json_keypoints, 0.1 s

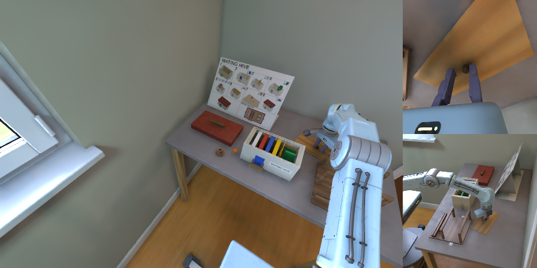R 765 37 12, 0 0 -100, 70 72 0, 28. Base. Camera 8 228 640, 59 38 -72, 54 -84 0
{"arm": {"points": [765.3, 36.4, 132.4, 748.6, 19.4, 12.4, 781.7, 53.6, 12.4]}, "base": [0.0, 0.0, 0.000]}

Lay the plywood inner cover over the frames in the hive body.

{"arm": {"points": [764.6, 35.9, 128.4, 747.9, 18.9, 8.5, 781.0, 53.1, 8.4]}}
